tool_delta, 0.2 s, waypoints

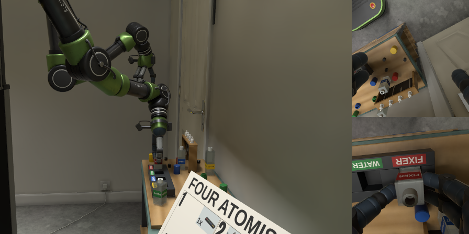R -56 349 1174, 0 100 0, -14 0 99, 27, tips 0 -22 145, 12 21 146, -12 21 146. L -127 110 1425, 0 100 1, 44 0 90, 99, tips 0 59 146, 12 -57 147, -12 -57 147. Base. Camera 1251, 0 16 99, 100 -3 0

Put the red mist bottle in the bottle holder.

R500500507500500500485t500504499i500496499m500496499 L500500500500500500501t500500500i500500500m500500500 B500500500
